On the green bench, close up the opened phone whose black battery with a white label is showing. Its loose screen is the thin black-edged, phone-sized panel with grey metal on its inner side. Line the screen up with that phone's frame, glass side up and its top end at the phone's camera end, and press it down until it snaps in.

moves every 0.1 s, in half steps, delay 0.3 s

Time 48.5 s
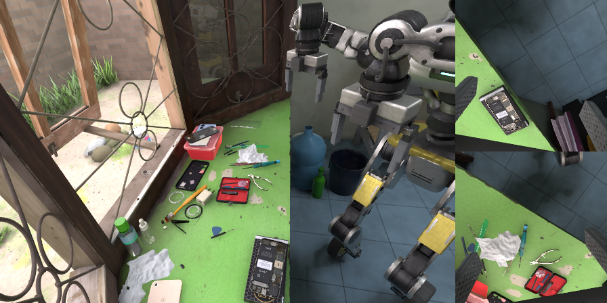C537 R548584423500600500554500416110e563543492 L556581341500600500554500416110e610533293

hold
R498500500500502500500
R490498499498508500500
R478496495492520499500
R464496496488534499500e498518502
R448496496486550498500e498520504
R434496498482562496500e496522500
R419498500481574492500e494530503
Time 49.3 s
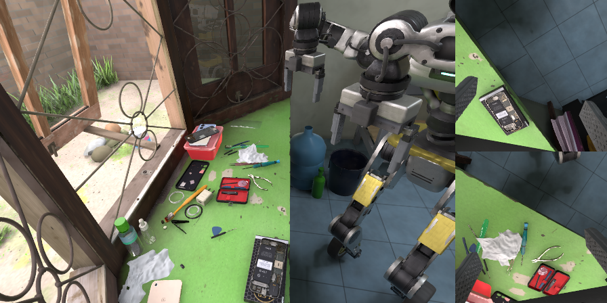C537 R546583422500600497548498413110e563544492 L556581341500600500554500416110e610533293

R407502507479584489500e490532499
R398512514479592487500e486536496
R393520521482598484500e485540492
R388530529482602480500e481538488
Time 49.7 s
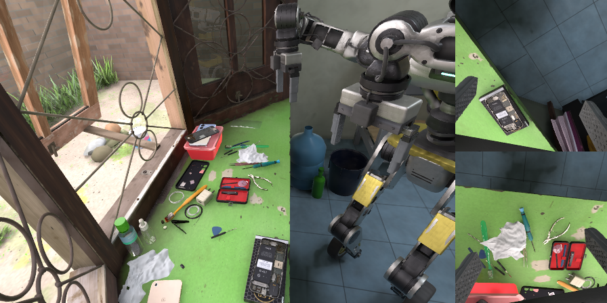C537 R532582422500599485506485401110e562549493 L556581341500600500554500416110e610533293

R387542535485606476500e478536485 Le500502500
R391552539489608475500e474534483
R394558542495606475500e472530479
R404564547499602474500e471522474
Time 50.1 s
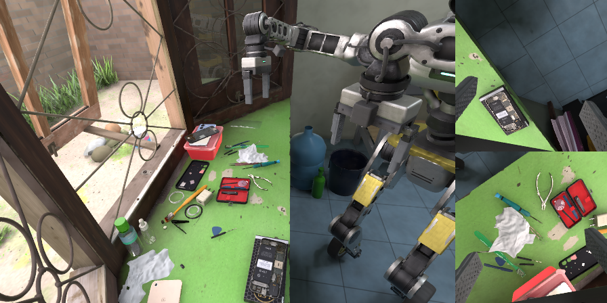C537 R510586426497596472439476425110e559558491 L556581341500600500554500416110e610533293

R413564550501600476500e471516472
R423562551504594480500e473514473
R434558550508588483500e473510471
R442548549510580487500e477504473
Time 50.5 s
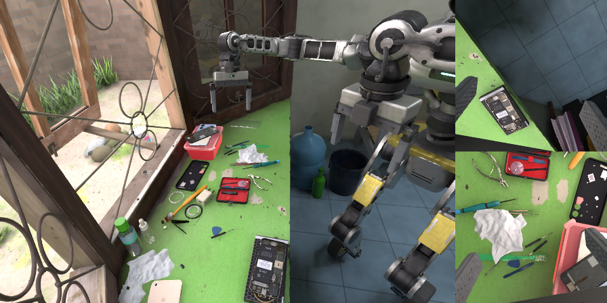C537 R485600437493595471400493500110e551565484 L556581341500600500554500416110e609533293

R452538547509572491500e477500475
R461530544511562493500e483496478
R467522538511550495500
R476514531508538499500
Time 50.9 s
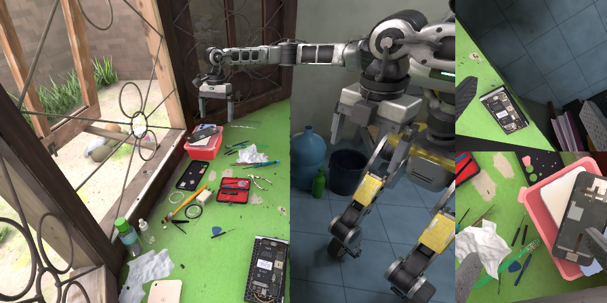C537 R473611446491597480415503553110e547566479 L556581341500600500554500416110e609533293

R485508522506526499500
R492504513504516500500
R496502503
hold
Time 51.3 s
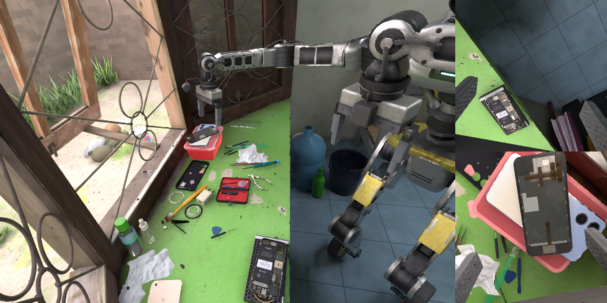C537 R466616454489599490442502581110e543566475 L556581341500600500554500416110e609533293

hold
R496516502505500495467
R491532505507500489500
R490542503508498485500
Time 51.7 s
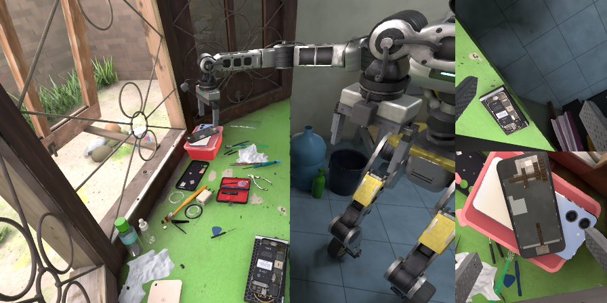C537 R465616456488599493448500585110e542566474 L556581341500600500554500416110e609533293

R491544505508498487500
R494540503507498491500
R496532502505500495500
R498524500
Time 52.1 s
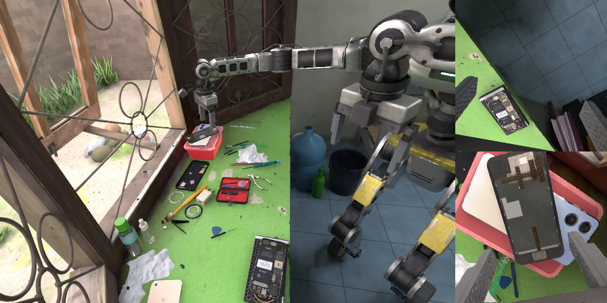C537 R464623457496600497447501585077e537569464 L556581341500600500554500416110e609533293

R500518500
R500510502
R500506500
hold
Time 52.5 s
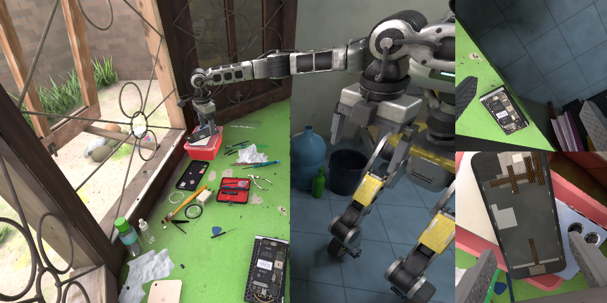C537 R463629457500600500447500585077e535570459 L556581341500600500554500416110e609533293

hold
hold
R500502500500500500484
hold
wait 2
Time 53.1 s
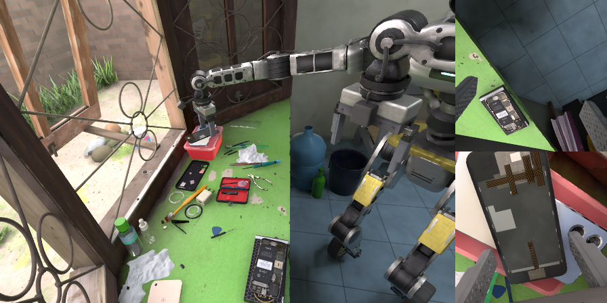C537 R463630457500600500447500585077e535571460 L556581341500600500554500416110e609533293

R500500500
R502494500500500500493
R504486500
R504480498500500500504
R504476498
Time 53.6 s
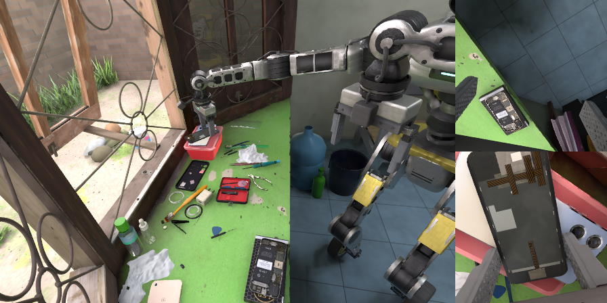C537 R463630457500600500447500585066e535571460 L556581341500600500554500416110e609533293

R504478498
R504482500
hold
hold
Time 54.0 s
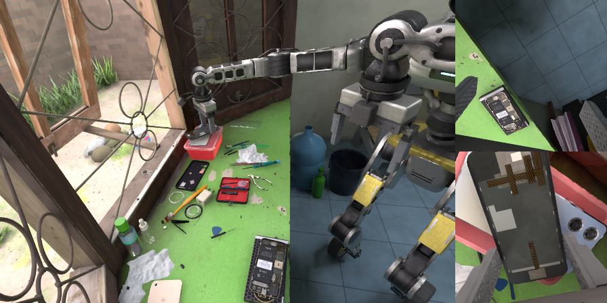C537 R464626457500600500447500585066e536569463 L556581341500600500554500416110e609533293

hold
R503492488500494500500 L494504497501504506500
R507484475500488500500 L489508493502510514500
R513478459500484500500 L484514486504516521500
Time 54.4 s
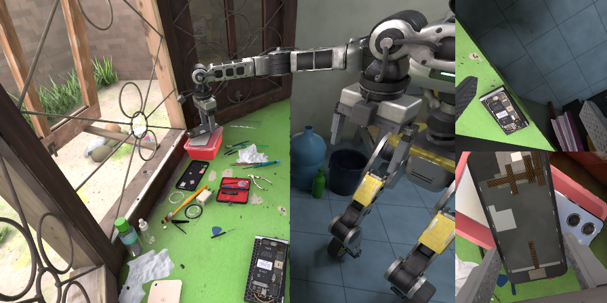C537 R464624457500600500447500585066e536569463 L556581341500600500554500416110e609533293

R519478446500478500500 L478520485505518527500
R524482430500472500500 L474520485505520529500
R528486419498466498500 L474518483504520531500
R528488415498464498500 L476518483506520531500
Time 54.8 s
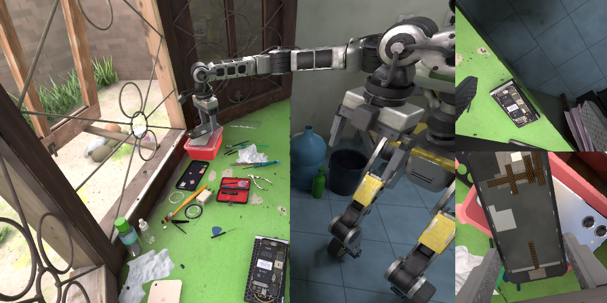C537 R467620449499600500437499578066e537568465 L552584339486599503545509411110e613536288

R529490413500462500500e493494489 L476520483506522531500
R531490413500464500500 L476518485504522531500
R531490413498464500500 L476518485505520529500
R528490415498464500500 L476518485507520529500e532530472
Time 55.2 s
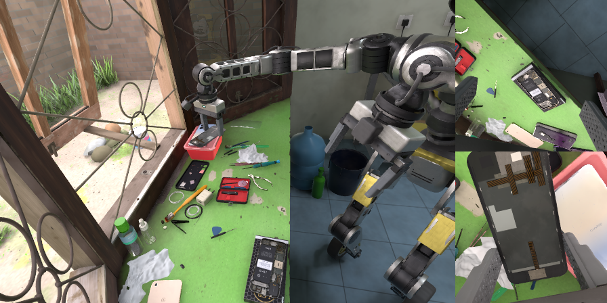C537 R472618434500600500421500562066e537568465 L548588336468594510530520407110e617540282

R528490415500464500500 L478518485506520531500
R528490415500464500500 L478516485504520531500
R529492413500462500500 L478516485505520529500
R529490413500462500500 L478516485507522529500
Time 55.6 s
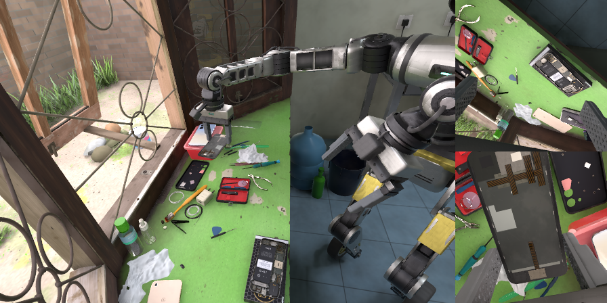C537 R479616413500600500407500536066e534568459 L542592332448583521507529405110e625549274

R529490413500464500500 L478516485506522531500
R528490415500464498500 L478516485506520531500
R528490415500464498500 L480516485504520531474
R530490415498464500500 L480516485505520529500
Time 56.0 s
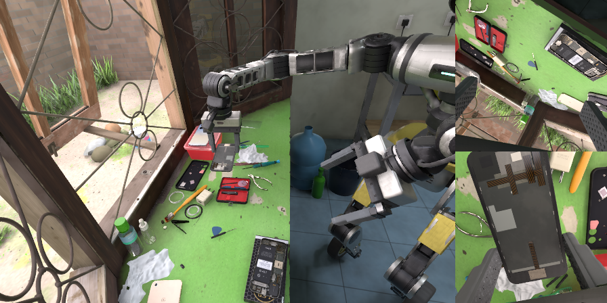C537 R485614394500600500400499509066e531568449 L537595329436569534485532406110e632558270

R530490415498464500500 L480514485507520529500
R528490415498464500500 L482514486506520531500
R529490413500464500500 L482516486504520531500
R529490413500464502500 L482516486504522531500
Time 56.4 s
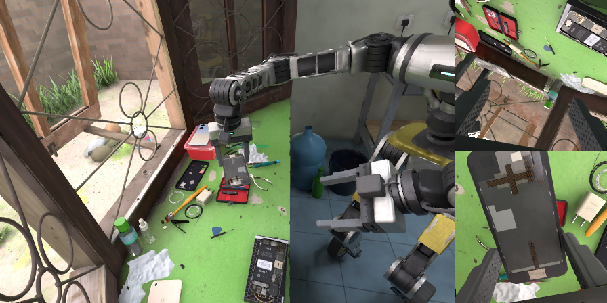C537 R491612376500600500402500482066e529567437 L533599326429553546465530411084e636568269

R528492415500464502500 L482514486504522531500
R526492420500466500500 L482514486504520531500
R524492430500470500500 L484514486504520531500
R519492446498478500500 L484516486504522533500
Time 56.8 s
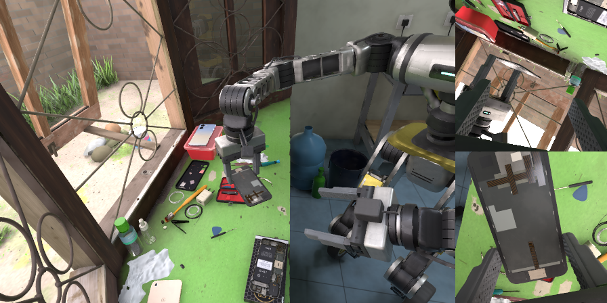C537 R496610360500600500409500459066e529566426 L529601324427537558448525418084e638578270

R513494461498484500500 L484514486504522533500
R506498481 L483514488504520531500
L481514492505518529500
R500500500500500500500 L470512513505516527500
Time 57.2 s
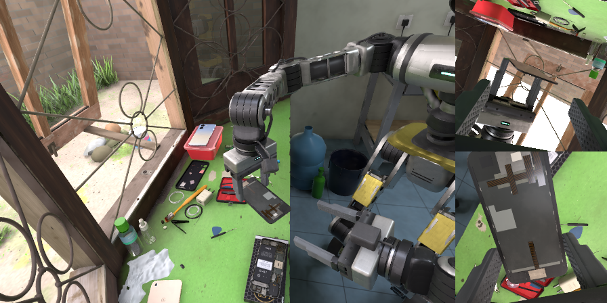C537 R501608346500600500419500441066e531564411 L525605320432516571430513430084e635598281

L457510537504512521500
L456504549501506510500
L462502548
L471500537498500500500e472490517
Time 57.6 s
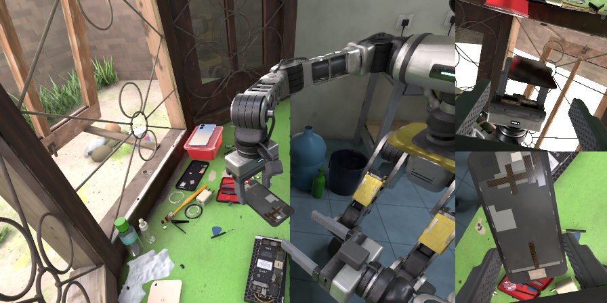C537 R502608345500600500420500440066e532564410 L519608322439500579421501439084e623602292

L479500528
L488500515
hold
hold
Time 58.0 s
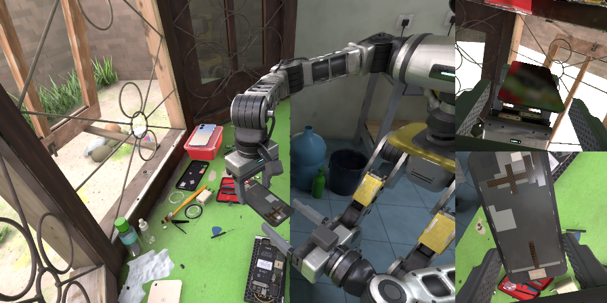C537 R502608345500600500420500440066e532564410 L512608331440500580420500440084e617600297

L500500500500500500477
hold
hold
hold
R500500500500500500520
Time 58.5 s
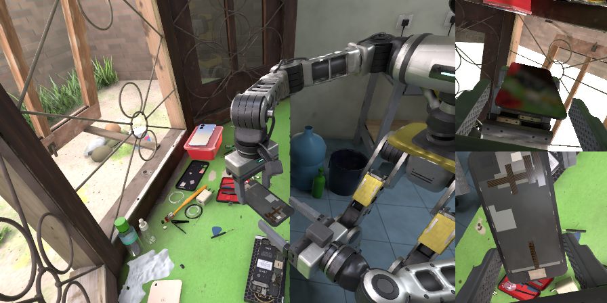C537 R502608345500600500420500440066e532564410 L512608331440500580420500440066e616600297

L500500500500500500493
hold
L500500500500500500504
L500500500502500498500
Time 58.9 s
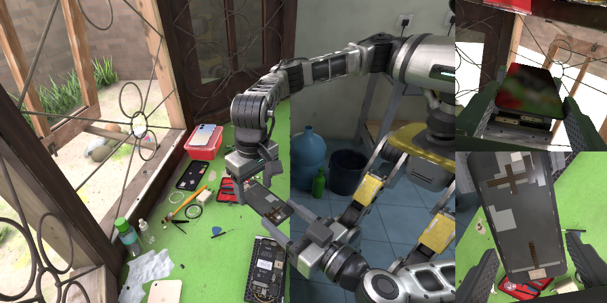C537 R502608345500600500420500440086e532564410 L512608331440500580420500440066e616600297

L500500500514500484500
L500500500526500465500
R500500500498500500500 L500498500541500444500
L500498498555500428500
R500500500498500498500 L500500498562500419500
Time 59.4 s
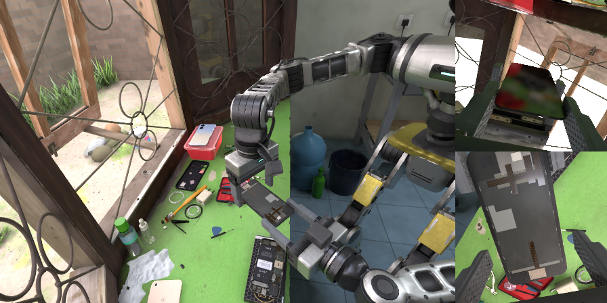C537 R502608345500600500420500440086e532564410 L512608331440500580421516441066e616600297

R500502500498500498500 L500502500565500413500
R500502500496500498500 L500500500567500411500
L500498500567500411500
R500500500498500498500 L500500500567500411500e502506504
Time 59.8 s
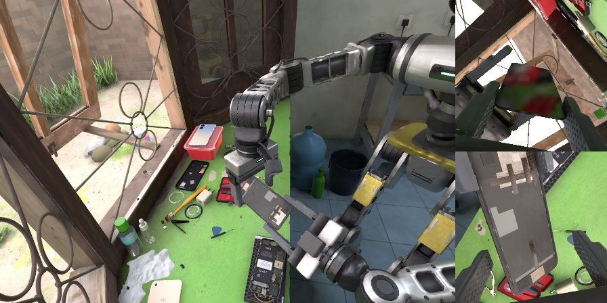C537 R502608345501600499420500440086e531564410 L512608331440500580443570457066e616599296

R500500500498500498500 L500500500567500411500
R500500500498500498500 L500500502569500410500
R500498500498500498500 L500498498567498409500
R500500500498500498500 L500500498567498411500e502504502
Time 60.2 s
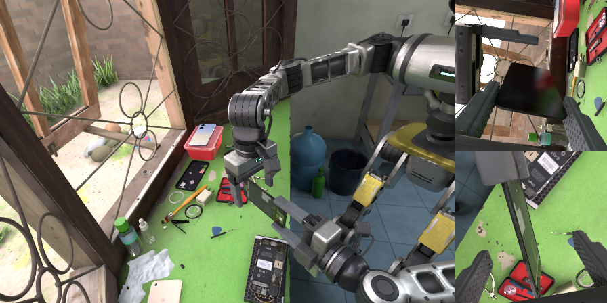C537 R502608345502600497420500440086e531565411 L512608331440500580502600501066e616599296

R500500500498500500500 L500500500567500413500
R500500500498500500500 L500500502565500415500
R500500500498500500491 L500500500560500423500e500502500
L500500500548500437500
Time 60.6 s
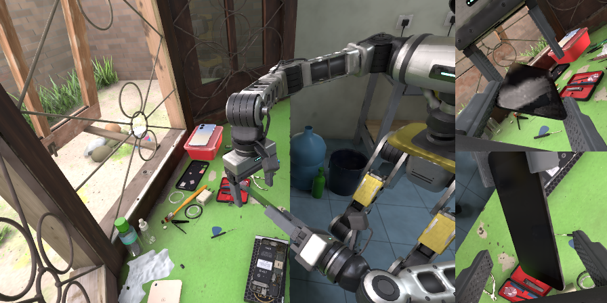C537 R502608345504600495420500440086e531565411 L512608331440500580559567545066e616599295

L500500502533500456500
L500498500517500476500
hold
L500500500
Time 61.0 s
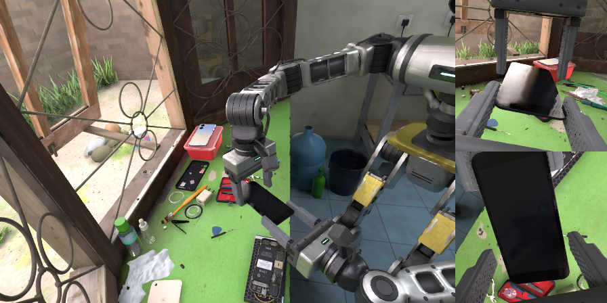C537 R502608345504600494420500440077e531565412 L512608331440500580580505560066e616599296

hold
hold
R500498498500498498500
R498496498500496498500
hold
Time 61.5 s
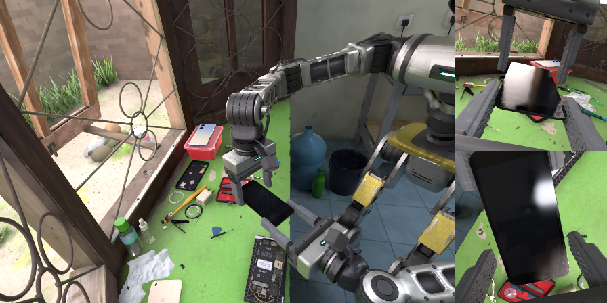C537 R502608345504600494420500440077e531565412 L512608331440500580580500560066e616599295

R500500500
hold
hold
R500500500500500500484
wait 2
